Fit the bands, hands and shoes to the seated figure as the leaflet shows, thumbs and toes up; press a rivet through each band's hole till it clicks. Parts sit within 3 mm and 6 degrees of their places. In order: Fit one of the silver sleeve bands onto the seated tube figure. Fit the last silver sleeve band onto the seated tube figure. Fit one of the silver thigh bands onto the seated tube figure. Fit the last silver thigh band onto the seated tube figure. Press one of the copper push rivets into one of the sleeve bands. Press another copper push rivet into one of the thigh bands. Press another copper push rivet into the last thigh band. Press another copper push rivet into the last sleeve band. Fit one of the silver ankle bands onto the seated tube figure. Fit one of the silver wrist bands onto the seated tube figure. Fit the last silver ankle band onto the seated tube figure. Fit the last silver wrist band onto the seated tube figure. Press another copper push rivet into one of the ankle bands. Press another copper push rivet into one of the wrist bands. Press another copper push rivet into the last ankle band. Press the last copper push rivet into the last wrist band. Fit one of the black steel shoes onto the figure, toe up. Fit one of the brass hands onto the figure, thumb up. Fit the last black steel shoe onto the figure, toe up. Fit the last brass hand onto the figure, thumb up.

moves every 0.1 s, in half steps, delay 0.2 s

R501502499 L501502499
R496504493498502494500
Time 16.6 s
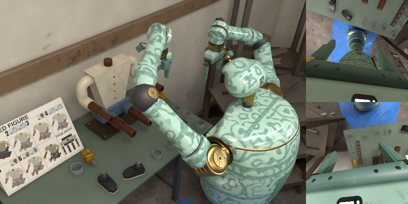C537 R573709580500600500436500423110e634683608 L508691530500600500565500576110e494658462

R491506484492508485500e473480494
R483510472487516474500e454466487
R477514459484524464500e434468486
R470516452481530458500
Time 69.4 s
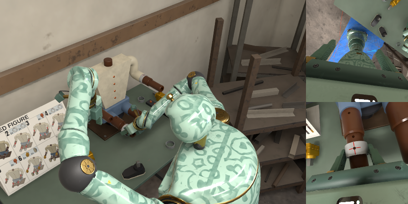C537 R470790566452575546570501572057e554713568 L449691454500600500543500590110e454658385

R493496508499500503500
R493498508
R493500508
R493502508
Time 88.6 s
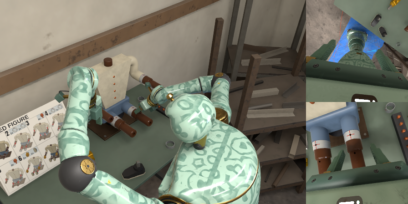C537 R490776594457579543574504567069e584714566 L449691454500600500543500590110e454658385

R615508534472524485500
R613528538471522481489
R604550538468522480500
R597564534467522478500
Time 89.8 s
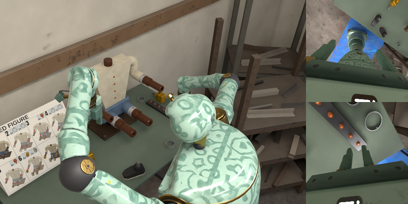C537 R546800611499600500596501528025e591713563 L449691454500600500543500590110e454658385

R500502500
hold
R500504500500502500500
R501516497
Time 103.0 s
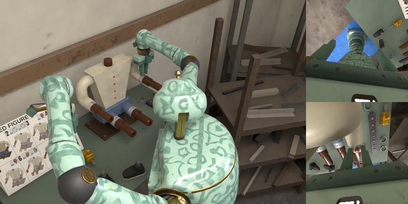C537 R491743628499600499570501571022e547701583 L432691442500600500518500598110e455658376

R500462498
R502472500502500500500
hold
hold
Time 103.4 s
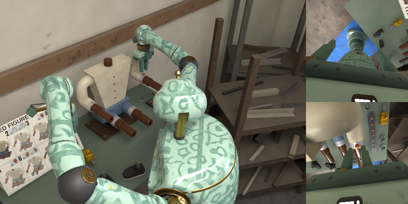C537 R491737628499600499570501572022e545702583 L432691442500600500518500598110e455658376

hold
hold
R506502499500510500500
R512500499502522500500
R518500502504536500500
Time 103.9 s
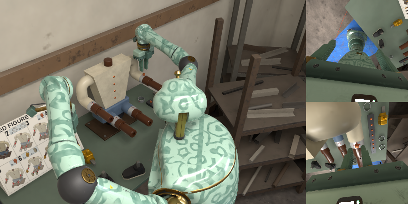C537 R491736628499600500570501572022e545702583 L432691442500600500518500598110e455658376

R524500503504548500500
R528500503506556501500
R528502501506560501500
R530504499504560502500
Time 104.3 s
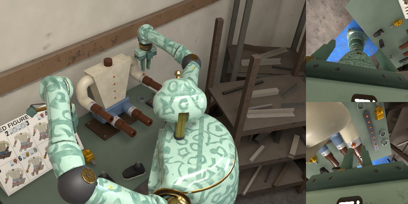C537 R494736628499600502586500552022e549698582 L432691442500600500518500598110e455658376

R532508500504560502500
R534510498504560500500
R535514496504560500500
R535516494504560502500
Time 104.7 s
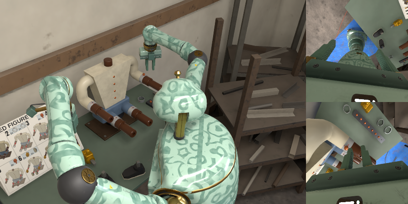C537 R501737629500600505600499509022e555691579 L432691442500600500518500598110e455658376

R537518494502560502503
R537522492502560504500
R537524490502560504500e524480483
R538526488500560504500e524484483
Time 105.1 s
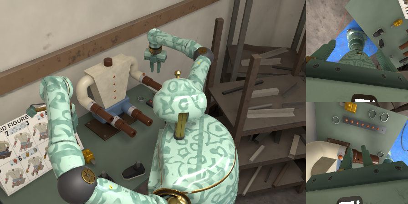C537 R508740628502600507593500464025e561685575 L432691442500600500518500598110e455658376

R540528486500560504500
R538530486500558504500
R538530486501560506500
R538534484501560506500
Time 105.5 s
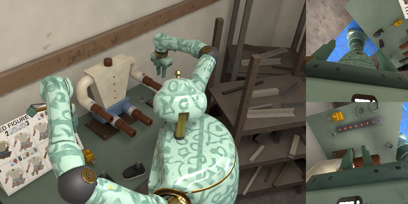C537 R516745626502600506568503427025e566681571 L432691442500600500518500598110e455658376

R538536482499560506500
R536538482497560506500
R534540484497560506500
R534544484499558506500
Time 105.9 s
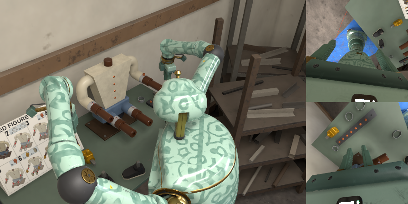C537 R524752623500600505529505405025e570677567 L432691442500600500518500598110e455658376

R534546484499558506500
R532548484497560506500
R530550485495560506500
R525554489495560506500
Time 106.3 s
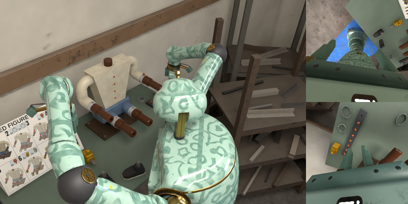C537 R531761619498600504485504401025e572675564 L432691442500600500518500598110e455658376

R521558490496560504500
R517560492496560502500
R515564494496560502500
R512570497498558500500
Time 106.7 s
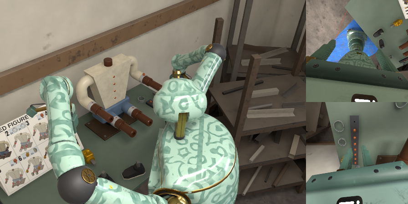C537 R537773617496600502443499418025e570676565 L432691442500600500518500598110e455658376

R510574499498558498500
R510582501498554498500
R506586501498546498500
R504574500498530496500
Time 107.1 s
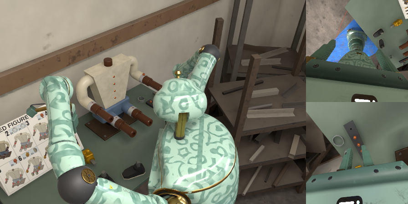C537 R539787616497600501413497451025e564680571 L432691442500600500518500598110e455658376

R502554498
R500530498
R500510498502500500500
hold
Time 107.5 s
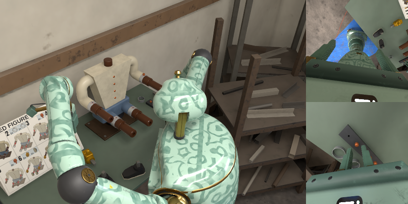C537 R540803616499600499404499473025e559689577 L432691442500600500518500598110e455658376

hold
R500502500
hold
R500502500
R500502502
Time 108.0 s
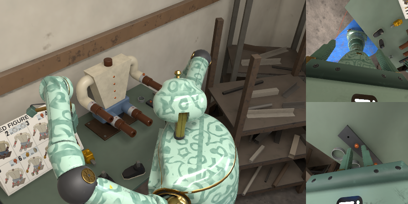C537 R540804616499600500404499473025e558690577 L432691442500600500518500598110e455658376

hold
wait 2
R502516500
R502528500
R500532500
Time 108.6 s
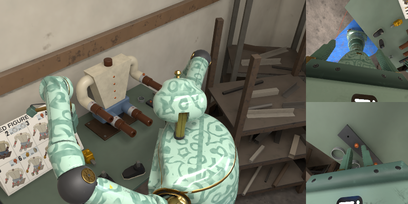C537 R540804616499600500404499473025e558690578 L432691442500600500518500598110e455658376

R500528500
R502520500
R502514498
hold
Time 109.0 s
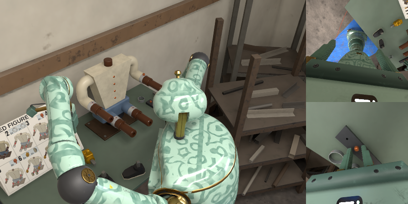C537 R540810616499600500404499473025e557694579 L432691442500600500518500598110e455658376

R500504500
hold
R500502500500500500485
hold
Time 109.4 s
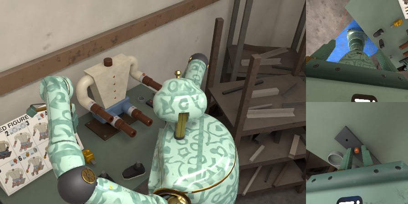C537 R540811616499600500404499473025e556696580 L432691442500600500518500598110e455658376

hold
hold
R502502500500500500497
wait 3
R500480498
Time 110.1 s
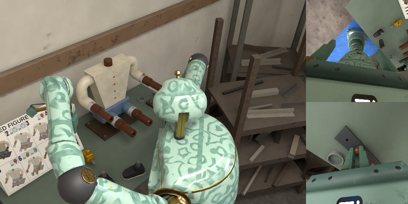C537 R540811616499600500404499473012e556696580 L432691442500600500518500598110e455658376

R499456494
R495442473500496504500
R488436448497492508500
R478428425495486511500
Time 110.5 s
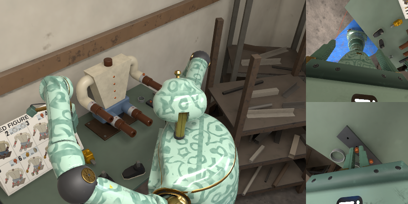C537 R540805615499600500404499473012e557692578 L432691442500600500518500598110e455658376

R468424408492482515500
R453428400490478515500
R439434402491476511500
R422440412489476505500
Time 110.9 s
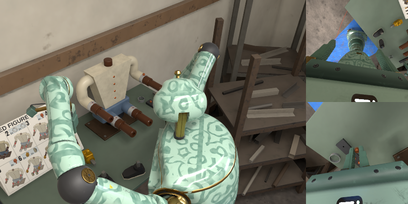C537 R535789599490599496408489463012e564677569 L432691442500600500518500598110e455658376

R406446427488476501500
R394454445492474497500
R385458467496476498500
R384466497500478496500
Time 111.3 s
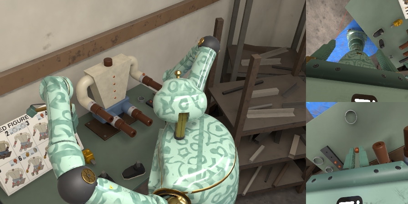C537 R517776582489599488416484448012e562666563 L432691442500600500518500598110e455658376

R388476527506480497500e430512530
R396488561511482495500
R406496582515486496500
R422504584514490498500
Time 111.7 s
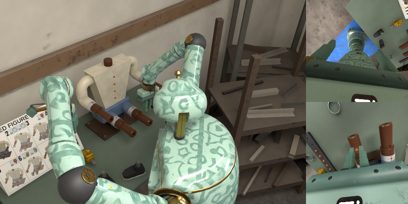C537 R493769583495599490425489435012e548665568 L432691442500600500518500598110e455658376

R442510570512494497500
R465520544508496499500
R483528522
R497522510502500500500
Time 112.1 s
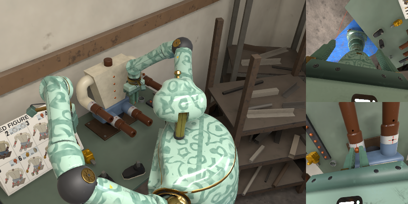C537 R478770599499600498429498429012e536674575 L432691442500600500518500598110e455658376

hold
hold
R500502498
hold
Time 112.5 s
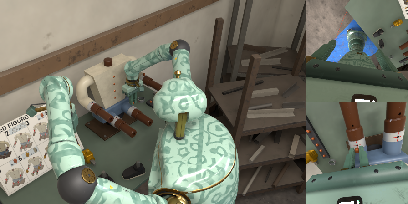C537 R477773601499600499430498429012e533678577 L432691442500600500518500598110e455658376

hold
R500504500500500500494
R500508500502500500494
R500512500502500500494
R500512500
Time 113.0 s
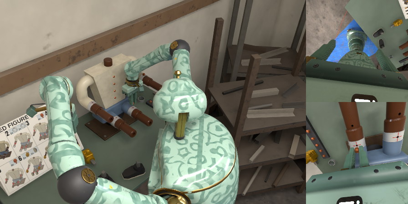C537 R477774601499600499430498429012e533678578 L432691442500600500518500598110e455658376

R500512502
R500512500
R500514500
R500514500
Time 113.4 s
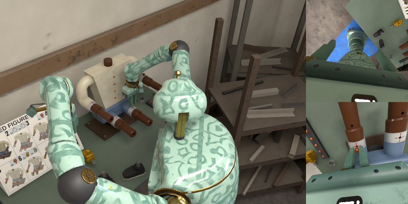C537 R477776601499600500430499429012e533679578 L432691442500600500518500598110e455658376

R502512500
R502512498
R500514498
R500514500
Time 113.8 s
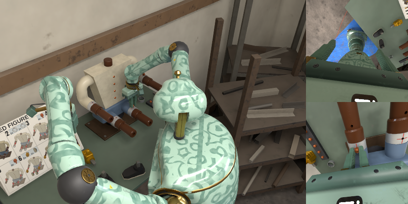C537 R477778601499600500430499429012e532681579 L432691442500600500518500598110e455658376

R500510500
hold
hold
hold
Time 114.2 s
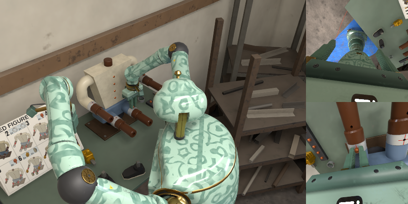C537 R477780601499600500430499429012e532682579 L432691442500600500518500598110e455658376

R500508500
R500510500
R500514500
R500518500
R500522500
R500524500
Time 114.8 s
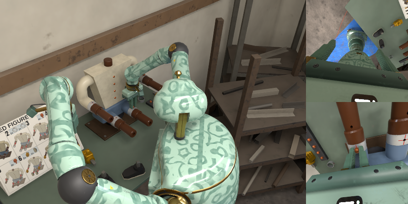C537 R477780601499600500430499429012e532682579 L432691441500600500518500598110e455658376

R500524500
hold
hold
R500508500
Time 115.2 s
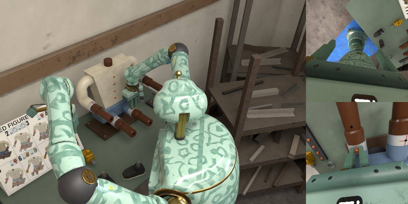C537 R477781601499600500430499429012e532683580 L432691441500600500518500598110e455658376

R500498500
R500494500
hold
hold
hold
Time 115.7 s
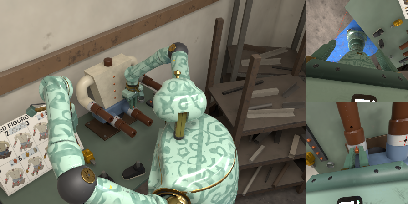C537 R477781601499600499430499429012e532682579 L432691442500600500518500598110e455658376

R500494500500500500510
R500492500
R502488498
R502488498
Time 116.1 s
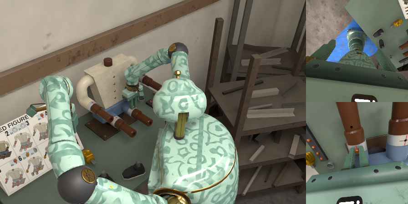C537 R477780601499600500430499429022e532682579 L432691442500600500518500598110e455658376

R502474500
R502462500
R502472498
hold
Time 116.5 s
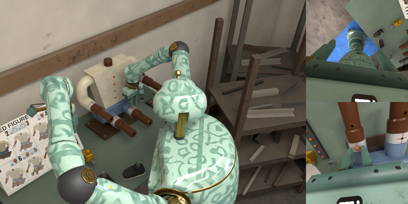C537 R477776601499600500430499429022e533680578 L432691442500600500518500598110e455658376

hold
hold
R500502500
R502498500500502500500
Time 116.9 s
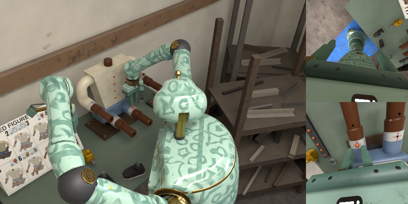C537 R478772601499600500430499429022e534677577 L432691442500600500518500598110e455658376

R506480503502508500500
R513458508504514500500
R523430513506522503500
R534408518507530505500
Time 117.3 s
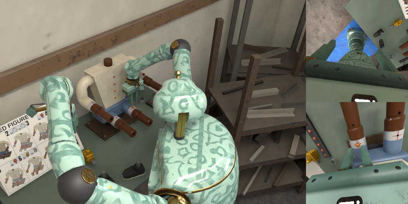C537 R478771602499600500428499431022e534676577 L432691442500600500518500598110e455658376

R550400522509536509500e566444455
R563402527506542515503e595470461
R580420535504546521500e618504469
R596444543499546522500e622528474
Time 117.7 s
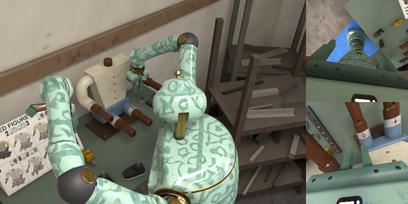C537 R485752605495600506415499447022e543664569 L432691442500600500518500598110e455658376

R603480546495546522500e611546479
R606512544494544519500e591546478
R603546532490538513500
R598572519489532507500
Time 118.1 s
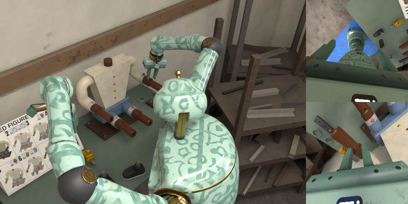C537 R504739614482598510404485478025e568669563 L432691442500600500518500598110e455658376

R586590506488526501500
R573604498489522495500
R557614496489518491500
R544618501489518489500
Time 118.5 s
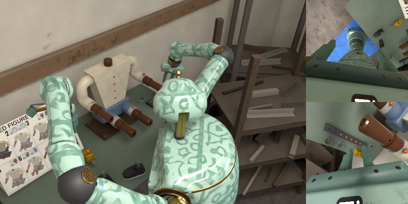C537 R524753619478597507403477503025e578676560 L432691442500600500518500598110e455658376

R530622505491516487500
R517624512494514483500
R506618515496510481500
R498606516498508482500
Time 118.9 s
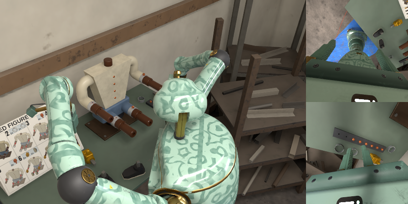C537 R534778619485599502403485518025e575684567 L432691442500600500518500598110e455658376

R493582511500506486500
R493556505501504492500
R498530502
hold
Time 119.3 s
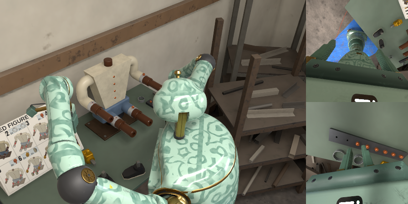C537 R534800622497600499403498524025e563696577 L432691442500600500518500598110e455658376

R500502500
hold
hold
hold
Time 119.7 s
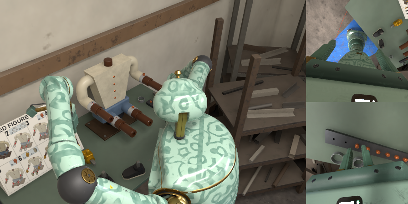C537 R534804622499600500403499525025e561698578 L432691442500600500518500598110e455658376

R500514500
R502526502
R502532502
R500528502
R500520500
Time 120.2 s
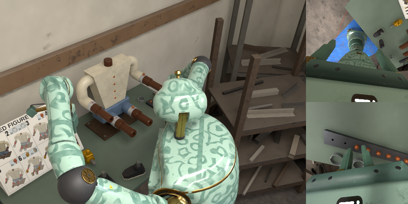C537 R534807623499600500403499525025e559699579 L432691442500600500518500598110e455658376

R500512500
R500508498
hold
hold
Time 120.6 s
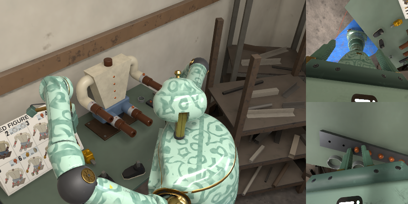C537 R534811623498600500403499525025e558702580 L432691442500600500518500598110e455658376

R502502500500500500485
hold
hold
hold
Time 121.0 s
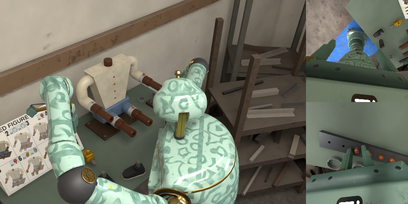C537 R534811623499600500403499525020e557702580 L432691442500600500518500598110e455658376

hold
R500500500500500500497
hold
R500502500
hold
R500498500
R500478500
R502454498502498500500e530470485
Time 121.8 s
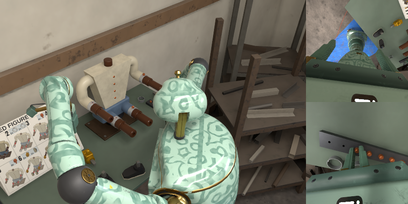C537 R534811623499600500403499525012e557702580 L432691442500600500518500598110e455658376

R505426491502494502500
R510402485501488506500
R506384483501482506500
R496376481504478504500
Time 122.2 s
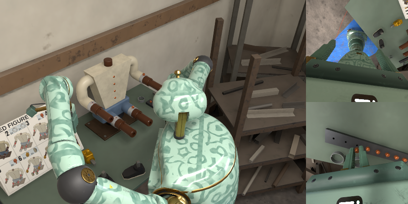C537 R534801622498600501403498523012e563696577 L432691442500600500518500598110e455658376

R486374484506478501500
R477376487506478501500e527444455
R465378488506478499500e517452462
R455380487506480499500
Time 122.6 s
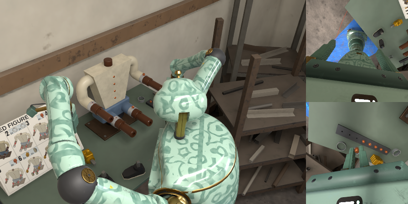C537 R534775619495600504400495508012e572681567 L432691442500600500518500598110e455658376

R442388481506478497500
R428400476505476494500e477460487
R413426468503474492500e471484509
R402454462499472490500e455494525
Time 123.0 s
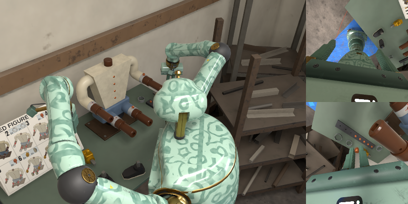C537 R525749616495599509400496492012e574671560 L432691442500600500518500598110e455658376

R392490459497470488500e431498538
R384520454494468485500e416508547
R387542449493468487500e412522550
R391554447493470489500e414534548
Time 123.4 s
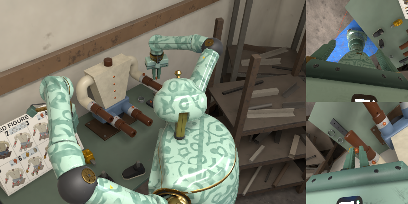C537 R505738608501600510404504472012e564668564 L432691442500600500518500598110e455658376

R398562444493470493500
R402570440492470497500
R407576437491470505500
R411578435491472511500
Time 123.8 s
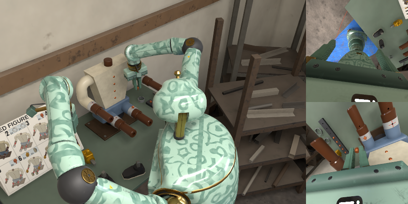C537 R481748597509599506414511451012e544674575 L432691442500600500518500598110e455658376

R421576438492474513500
R432574448492478513500
R454564464493486511500
R478550483
